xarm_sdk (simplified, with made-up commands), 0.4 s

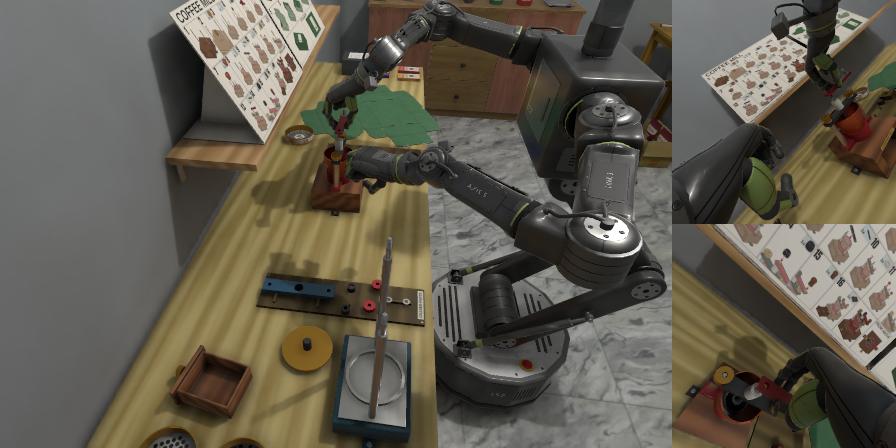R 583 -29 230, 3 -8 -100, 100 -7 3, 16, tips 14 29 124, 24 60 126, 5 61 125, -10 43 56, -22 42 51. L 510 213 218, 44 -24 -87, -76 41 -50, 12, tips 17 -27 106, 18 -66 108, 6 -44 74, -10 -40 66, -22 -39 60. Base. Camera 448 977 760, 11 -74 -66, -99 -14 0
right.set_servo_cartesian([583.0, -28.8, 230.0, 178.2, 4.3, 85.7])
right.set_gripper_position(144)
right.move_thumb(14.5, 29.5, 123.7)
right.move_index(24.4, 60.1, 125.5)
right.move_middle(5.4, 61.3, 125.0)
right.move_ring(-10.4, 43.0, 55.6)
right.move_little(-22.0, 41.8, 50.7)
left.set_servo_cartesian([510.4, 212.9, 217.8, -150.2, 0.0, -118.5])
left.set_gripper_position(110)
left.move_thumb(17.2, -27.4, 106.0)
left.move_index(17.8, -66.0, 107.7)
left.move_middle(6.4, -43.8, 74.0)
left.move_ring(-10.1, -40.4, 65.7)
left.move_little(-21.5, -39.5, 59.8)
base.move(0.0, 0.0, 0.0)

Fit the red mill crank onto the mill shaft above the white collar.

right.set_servo_cartesian([582.7, -28.6, 220.8, 178.1, 4.5, 85.7])
right.set_gripper_position(14)
right.move_thumb(17.7, 55.5, 114.1)
right.move_index(21.5, 45.4, 120.2)
right.move_middle(5.6, 50.0, 119.3)
right.move_ring(-10.5, 43.3, 55.2)
right.move_little(-21.5, 41.4, 51.1)
left.set_servo_cartesian([510.5, 212.6, 217.8, -150.2, 0.0, -118.5])
left.set_gripper_position(114)
left.move_index(18.1, -65.9, 107.6)
left.move_middle(6.4, -43.8, 74.1)
left.move_ring(-10.2, -40.6, 65.3)
left.move_little(-21.3, -39.5, 59.9)
base.move(-0.1, -0.1, 0.0)
